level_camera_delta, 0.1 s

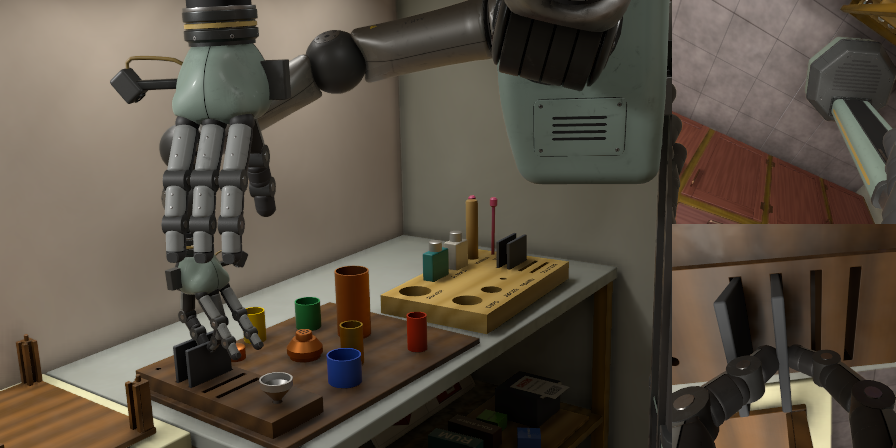R -229 500 1299, 6 100 -4, 75 -7 -65, 1, tips 0 -11 144, 23 91 138, 0 8 146, -23 90 139. L -92 167 716, 0 100 0, 24 0 97, 126, tips 0 76 145, 23 -74 147, 0 -74 147, -23 -74 147. Base. Camera 599, -1 24 97, 100 5 0

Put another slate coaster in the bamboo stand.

R500497500500500500499t500513494i500498502m500479489r500496503 L500500500500500500500 B500500500
